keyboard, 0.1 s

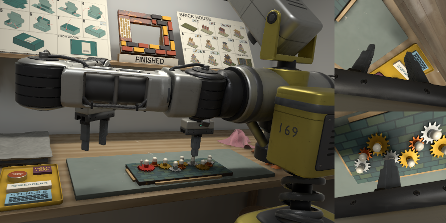R 127 325 986, 1 100 0, -91 1 -41, 0. L -185 255 782, 0 100 0, -47 0 -88, 60. Base. Camera 404, 2 18 98, 100 -9 0

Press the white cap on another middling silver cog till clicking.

R> a1 f10 w1
